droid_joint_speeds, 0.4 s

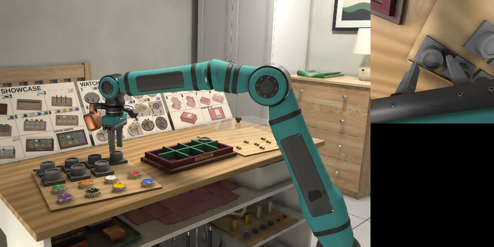R joints -5 20 79 0 81 -6, 855 64 71, 0 0 -100, -18 98 0, 53. Base. Camera 47 1175 485, 42 -88 -23, -90 -43 1

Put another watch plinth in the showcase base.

[0.00, 0.00, 0.00, 0.00, 0.00, 0.00, 0.46, 0.000, 0.000, 0.000]
